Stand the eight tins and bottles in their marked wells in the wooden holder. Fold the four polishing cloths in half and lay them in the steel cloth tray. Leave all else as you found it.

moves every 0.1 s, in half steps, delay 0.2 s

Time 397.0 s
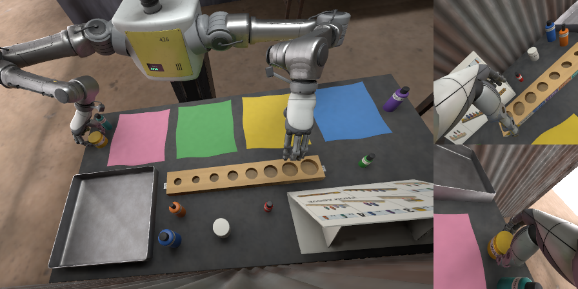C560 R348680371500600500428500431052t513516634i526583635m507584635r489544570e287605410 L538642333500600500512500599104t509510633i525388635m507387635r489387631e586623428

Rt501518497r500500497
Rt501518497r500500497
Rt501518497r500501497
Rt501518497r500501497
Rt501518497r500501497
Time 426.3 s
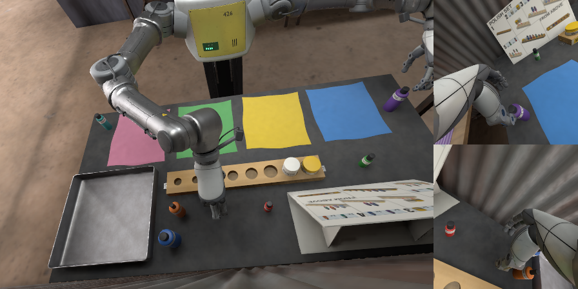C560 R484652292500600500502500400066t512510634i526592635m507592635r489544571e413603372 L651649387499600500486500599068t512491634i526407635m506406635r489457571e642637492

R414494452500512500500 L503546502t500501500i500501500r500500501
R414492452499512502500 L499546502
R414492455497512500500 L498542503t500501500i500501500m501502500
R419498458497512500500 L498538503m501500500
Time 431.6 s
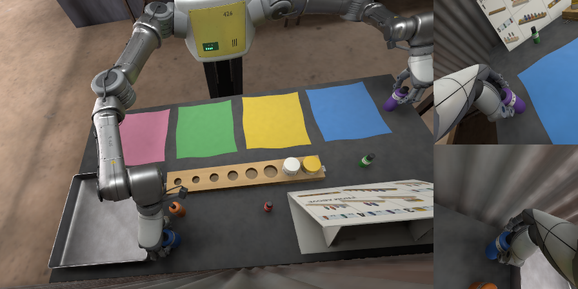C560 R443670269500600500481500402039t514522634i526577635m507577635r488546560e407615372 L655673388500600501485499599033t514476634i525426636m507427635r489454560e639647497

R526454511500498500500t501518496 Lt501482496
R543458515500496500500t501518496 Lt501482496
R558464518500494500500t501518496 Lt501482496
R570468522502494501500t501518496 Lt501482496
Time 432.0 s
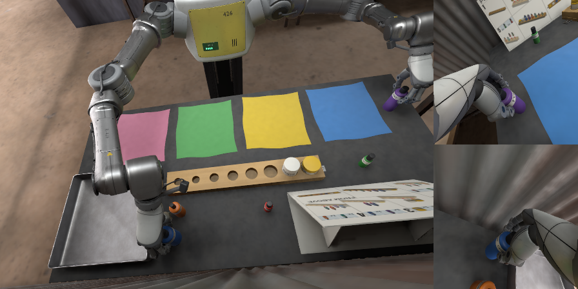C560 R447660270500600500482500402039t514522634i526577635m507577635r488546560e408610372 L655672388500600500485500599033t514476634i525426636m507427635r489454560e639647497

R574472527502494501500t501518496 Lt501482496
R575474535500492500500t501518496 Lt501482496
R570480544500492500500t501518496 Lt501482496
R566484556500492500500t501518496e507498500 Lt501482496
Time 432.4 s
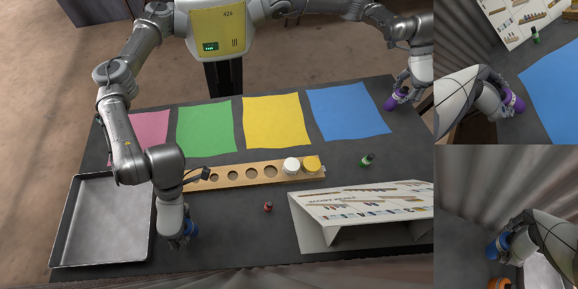C560 R463654275500600500487500401039t514522634i526577635m507577635r488546560e414606371 L655673388500600501485499599033t514476634i525426636m507427635r489454560e639647497

R562490565500492500500t501518496e504496498 Lt501482496
R562494572501492498500t501518496e500496500 Lt501482496
R561496577501492498500t501518496e502492501 Lt501482496
R559498580503492500500t501518496 Lt501482496
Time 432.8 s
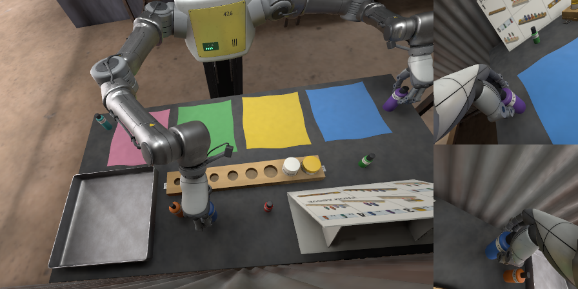C560 R478652287499600499493499400039t514522634i526577635m507577635r488546560e414604371 L655672388500600501485499599033t514476634i525426636m507427635r489454560e639647497

R560496578503492500500t501518496 Lt501482496
R561496577503492500500t501518496 Lt501482496
R562498572502492501500t501518496 Lt501482496
R565498565500492500500t501518496 Lt501482496
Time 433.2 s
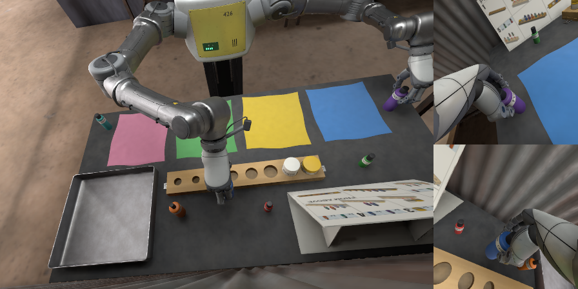C560 R492652303500600499499499400039t514522634i526577635m507577635r488546560e414601372 L655672388500600500485500599033t514476634i525426636m507427635r489454560e639647497

R570498554501492498500t501518496 Lt501482496
R575500543503492500500t501518496m499492498 Lt501482496i499510497
R578500535500492500500t501518496 Lt501482496
R577500529500492500500t501518496 Lt501482496
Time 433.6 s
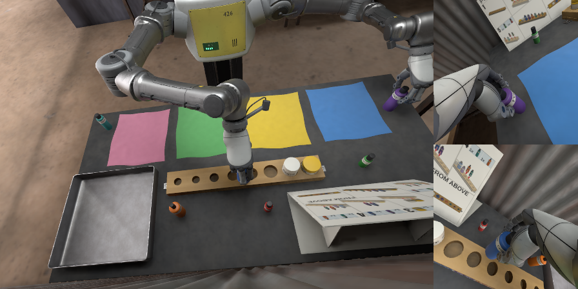C560 R507652316500600500505500400039t514522634i526577635m507577635r488546560e421599371 L655672388500600500485500599033t514476634i526426636m507427635r489454560e639647497

R569502526500492500500t501518496 Lt501482496i499509498
R557508523t501518496 Lt501482496
R542514517500496497500t501518496 Lt501482496
R525520510t501518496 Lt501482496
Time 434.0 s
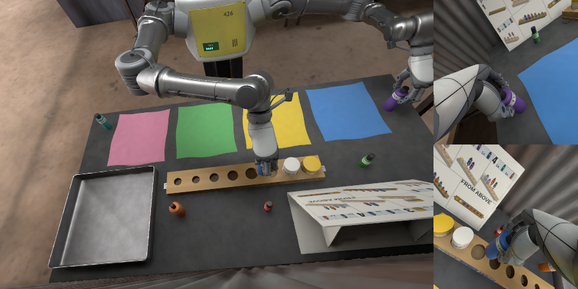C560 R523654321499600500510500401039t514522634i526577635m506577635r488546560e434599371 L655673388500600500485500599033t514476634i526426636m507427635r489454560e639647497

R511524505t500518496 Lt501482496
R502524504t500518496 Lt501482496
R498520503t500518496 Lt501482496
R496514502t500518496 Lt501482496
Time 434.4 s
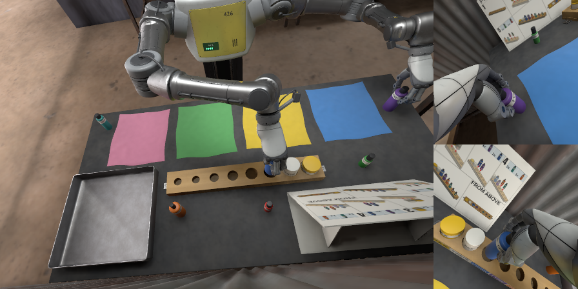C560 R529659323500600500511500401039t514522634i526577635m506577635r488546560e440602371 L655672388500600500485500599033t514476634i526426636m507427635r489454560e639647497

R496506502t500518496 Lt501482496
R498500503t500518496 Lt501482496
Rt500518496 Lt501482496
Rt500518496 Lt501482496
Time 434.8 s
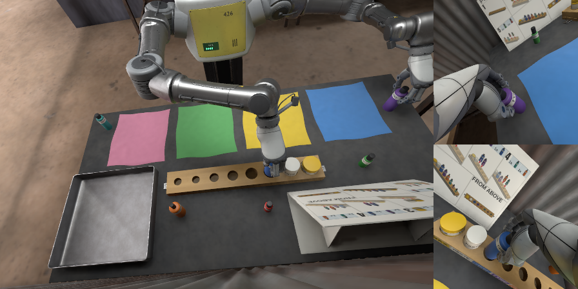C560 R528662323500600500511500401039t514522634i526577635m506577635r488546560e440604370 L655672388500600500485500599033t514476634i526426636m507427635r489454560e639647497

Rt500518496 Lt502482496
Rt500518496 Lt502482496
Rt500518496 Lt502482496
R496498502t500518496 Lt502482496
R496502502t500518496 Lt502482496
R496504502t500518496 Lt502482496
R498506503t500518496 Lt502482496
R498508503t500518496e507518497 Lt502482496
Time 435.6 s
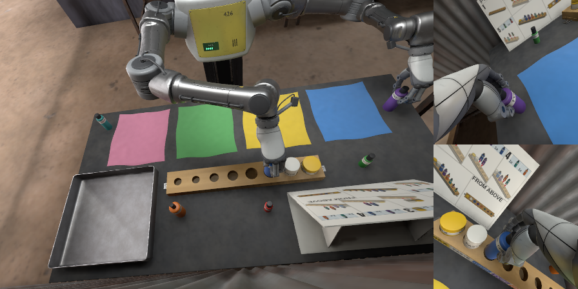C560 R528663323500600500511500401039t514522634i526577635m506577635r488546560e440604370 L655672388500600500485500599033t514476634i526426636m507427635r489454560e639647497

R498510503t499518496e507520497 Lt502482496
R497510500t499518496e506514499 Lt502482496
R499510502t499518496e507508500 Lt502482496
R498508503t499518496 Lt502482496
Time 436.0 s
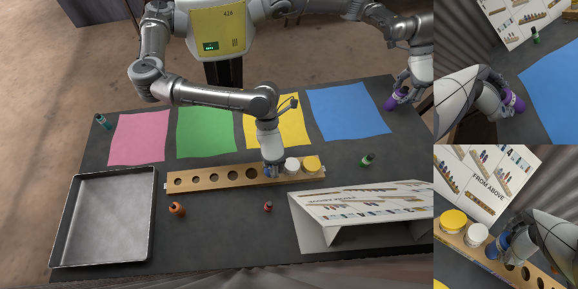C560 R528665323500600500511500401039t514522634i526577635m506577635r488546560e440607370 L655672388500600500485500599033t514476634i526426636m507427635r489454560e639647497

R498508503t499518496 Lt502482496
R498508503t499518496 Lt502482496
R498506503t499518496 Lt502482496
Rt499518496
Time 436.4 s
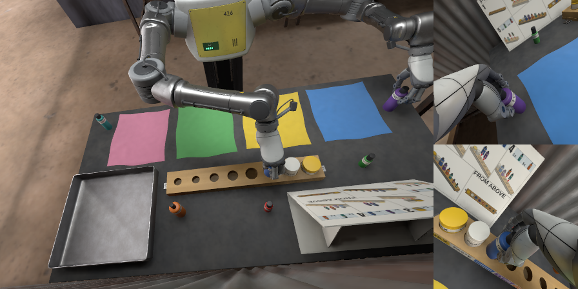C560 R528668323500600500511500401039t514522634i526577635m506577635r488546560e440608370 L655672388500600500485500599033t514476634i526426636m507427635r489454560e639647497

R496498502t499518496
Rt499518496
Rt499518496m501492498
Rt499518496
R499498502t499511498i499494499m500495499
Rt500502500i500499500m499499500
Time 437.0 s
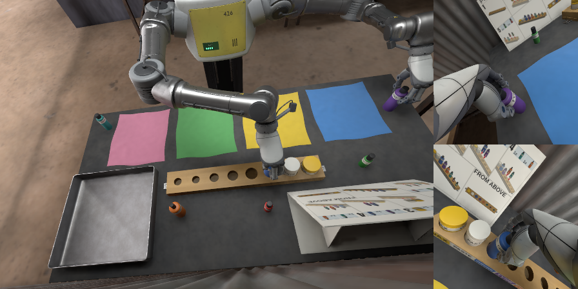C560 R528669323500600500511500401039t514522634i526577635m507577635r488546560e440608370 L655672388500600500485500599033t514476634i526426636m507427635r489454560e639647497

Rt500499500i500501500m499500500
Rm500501500
Rt500500499i500501500
Rt500499500i500501500m500501500
Rt499497500i500504500m500504500
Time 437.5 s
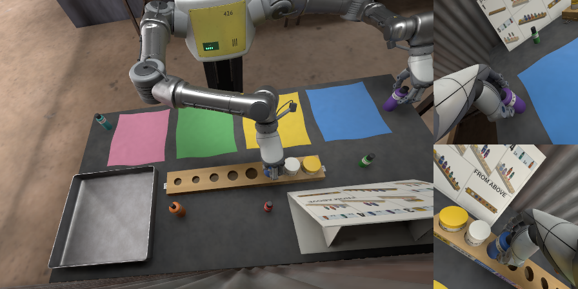C560 R528669323500600500511500401043t514520634i526578636m507579636r488546560e440608370 L655672388500600500485500599033t514476634i526426636m507427635r489454560e639647497

Rt499493500i500508500m500508500r500498504
Ri500509500m500509500r501497507
Rr501497507
Rr501499506
Ri499501500r500500505
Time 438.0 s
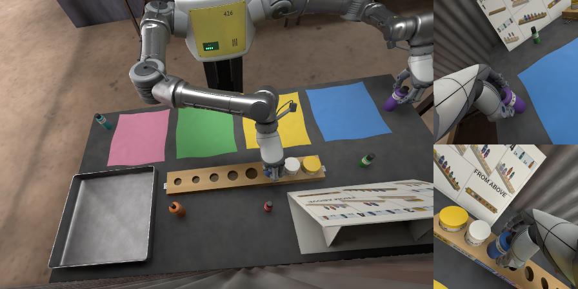C560 R528669323500600500511500401058t513513634i526587636m507587636r489544565e440609370 L655672388500600500485500599033t514476634i526426636m507427635r489454560e639647497

hold
hold
hold
R498490503 L496490502
R498480503 L496480502
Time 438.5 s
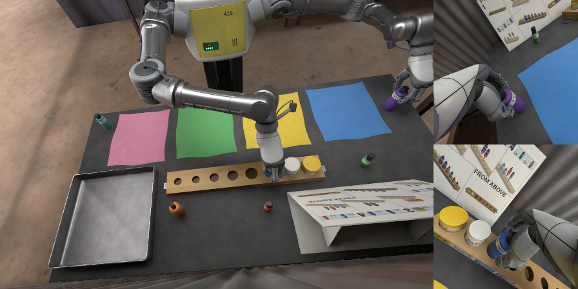C560 R528669323500600500511500401060t512512634i525588636m507589636r489543571e440609370 L655672388500600500485500599033t514476634i526426636m507427635r489454560e639647497

R498466503 L498464503
R496452502 L496454502
R497440500 L488446499
R494434501t500501500 L479444495
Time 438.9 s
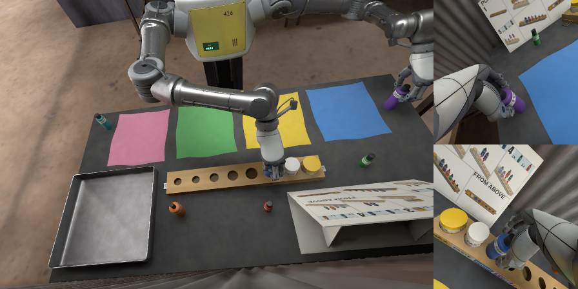C560 R528665323500600500511500401060t512512634i525588636m507589636r489543571e440606370 L654669388500600500485500599033t514476634i526426636m507427635r489454560e639646496

R485440497 L460456491500502500500
R471452492500502500500 L437468485500506500500
R453468484 L419480480500506500500
R434480476500504500500 L407488476500506500500
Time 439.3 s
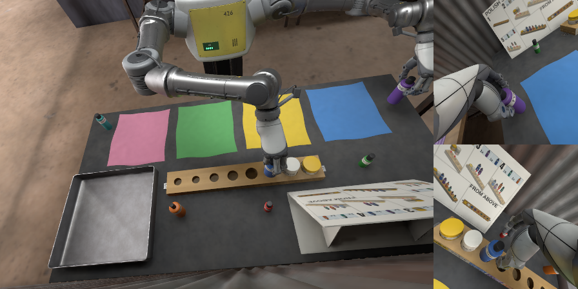C560 R527652323500600500511500401060t512513634i525588636m507589636r489543571e439600371 L650659387500600500485500599033t514476634i526426636m507427635r489454560e641640494

R422494472500506500500 L402492476499508502500
R415500472500508500500t500501500m500499500 L402492476499508502500
R413500471500508500500i500499500 L402494476499506502500
R412500468502506501500 L402494476499508502500
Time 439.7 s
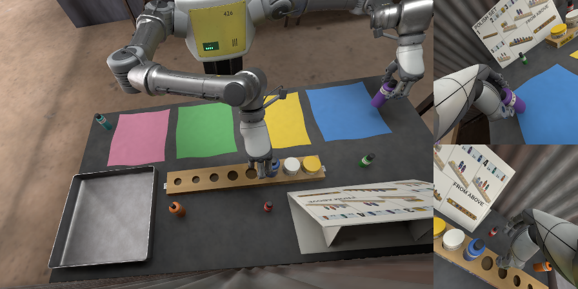C560 R515648318500600500508500400059t512513634i525588636m507589636r489543571e428597371 L631656382500600500490500600033t514476634i526426636m507427635r489454560e642637489

R412502468500506503500 L402492476499508502500
R414502469499506502500t500501500m500499500 L402492476499508502500
R413502471500508500500 L402492476499508502500
R411500470500508500500e450516509 L402492476499508502500
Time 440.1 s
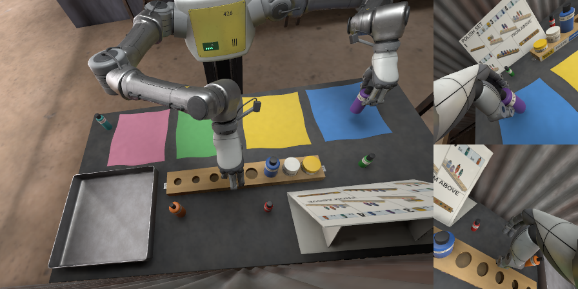C560 R496649311500600500503500400058t513514634i525588636m507588636r489543571e415598372 L610656376500600500496500600033t514476634i526426636m507427635r489454560e643629480

R412500468500506500500 L402492476499506502500
R412502468500506500500 L401494475499506502500
R414500469500506500500 L401492475497508500500
R414502469500508500500 L401492475499508502500
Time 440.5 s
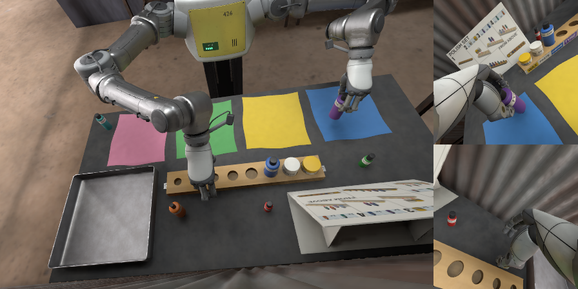C560 R477649304500600500498500400057t513514634i525588636m507587636r489543571e402600375 L590655371501600501500499600033t514476634i526426636m507427635r489454560e643624465

R416502470498508499500i500499500 L401492475499508502500
R417504472500506500500 L401494475499508502500
R428514477499504502500 L402494476499508502500
R447526482497504500500 L402492476499508502500
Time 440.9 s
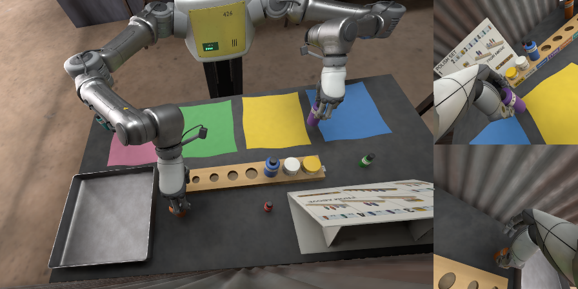C560 R459650296500600500493500400057t513515634i525587636m507587636r489543571e393601378 L568654365500600500506500600033t514476634i526426636m507427635r489454560e637632442

R465542490 L402492476499508502500
R482552497500502500500m500499500 L402494476499508502500
R494552501t500501500i500499500 L404494477500508500500
R499550502 L405494475500506500500
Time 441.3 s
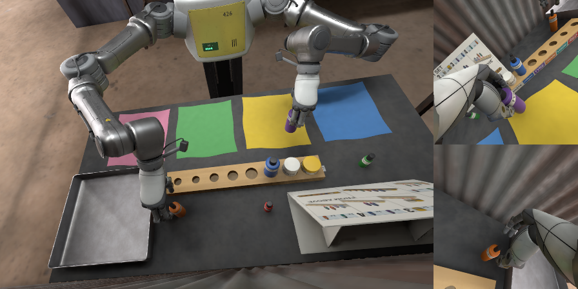C560 R447656292500600500490500400056t513515634i525587636m507587636r489543571e388605380 L547653359500600500512500599033t514476634i526426636m507427635r489454560e625637420

R500544503t500505500i500498500m500498499 L409494473497506500500t504481496i498510497m499507498
R500538503t500501500i500499500m500499500 L417494469497506500500
R500530503 L433496460499504502500
R499526504 L449498450499504502500
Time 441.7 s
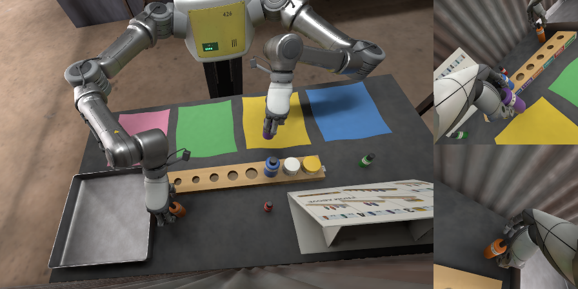C560 R446667291500600500490500401054t513516634i525586636m506586635r489543571e387610380 L527652353500600500517500599033t514476634i526426636m507427635r489454560e609639403

R500518503 L469500439
R500510503t500501500i500498500m500498500 L483502430
Rt501504500i500495500m500495500 L490502427
Rm500495500 L490504430
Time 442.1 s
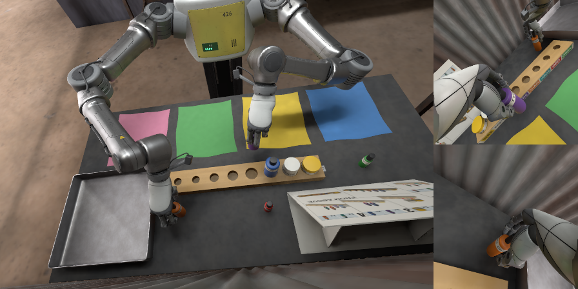C560 R446674292500600500490500401053t513516634i525585636m506585636r489543571e387613379 L515652342500600500519500598033t514476634i526426635m506427636r489454560e597638394

Rt501504500i500495500m500495500 L492508441
Rt501504500i500495500m500494500 L496512453
Ri500494500m500495500 L499520470
Rt501503501i500494500m500494500 L501526484
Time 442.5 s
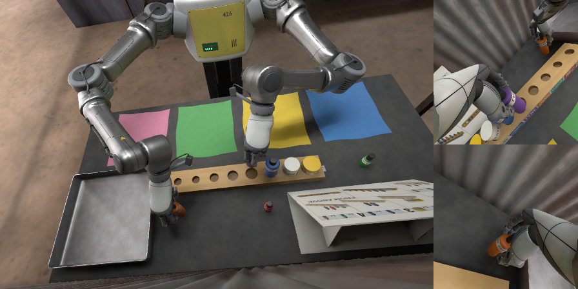C560 R446674292500600500490500401045t514520634i525581636m506581636r489543571e387613379 L512654328500600500520500598033t514476634i526426635m506427636r489454560e590637390

Rt501503501i500494500m500494500 L503528495
Rt501504500i500494500m500494500 L504524501
Rt501506500i500499500m500494500 L503516502
Rt500503499i500498499m500499499 L502508501
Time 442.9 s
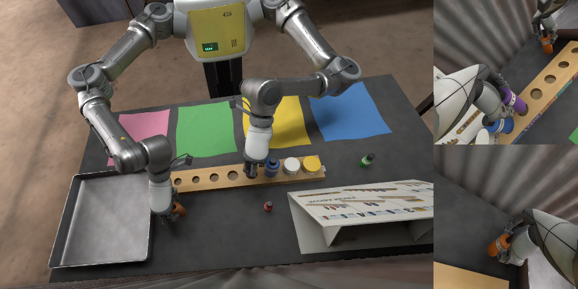C560 R446674292500600500490500401033t514524635i525573636m506572636r489543571e387613379 L511660322500600500520500598033t514476634i526426635m506427636r489454560e588640390

Rt501510498i500495498m500497498r500500499 L500502503
Rt501515497i499491498m500494497r500500497
Rt501514497i499493498
Rt501514497i499492498r500500497
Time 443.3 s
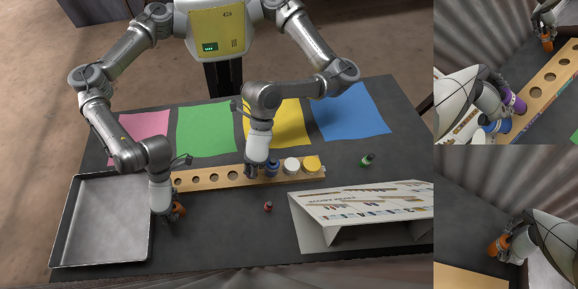C560 R446674292500600500490500401030t514525634i526572635m506570635r489543571e387613379 L511662322500600499519501598033t514476634i526426635m506427636r489454560e589642390

Rt501514497m500494498r500500497
Rt501514497r500500497
R503496502t501514497r500500497 L503498502
R505496503t501515497r500501497
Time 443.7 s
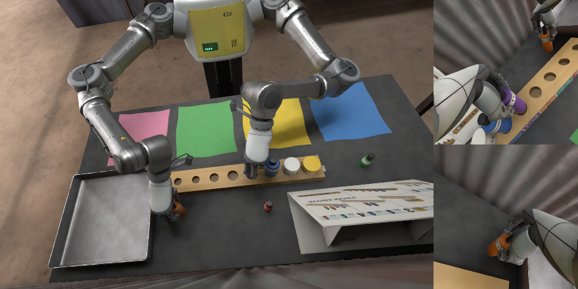C560 R446674292500600500490500401028t515526634i526571635m507570635r489543567e387613379 L511662322500600499519501598033t514476634i526426635m506427636r489454560e589642390

Rt501515497i498491498m500493498r500501497
Rt501515496r500501497
Rt501516496r500501498
Rt501516496m500493497
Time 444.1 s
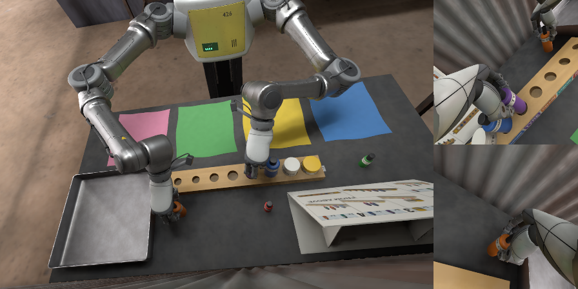C560 R447674292500600500490500401028t515526634i526571635m507570635r489544563e387613379 L511663322499600499519501598033t514476634i526426635m506427636r489454560e589642391

Rt501517496r500502499
Rt501517496i499490497 L502498504
Rt501517496 L502500504
Rt502518495m499492497 L503502502
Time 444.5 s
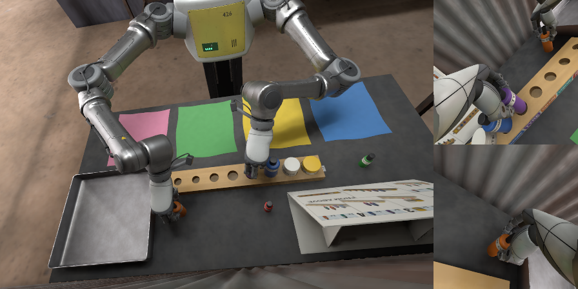C560 R447674292500600500490500401028t515526634i526571636m507570635r489545561e387613379 L511663322500600499519501598033t514476634i526426635m506427636r489454560e589642391

Rt502518495 L502504504
Rt502518495 L500508503
Rt502518495 L500510503
Rt502518496 L500510503
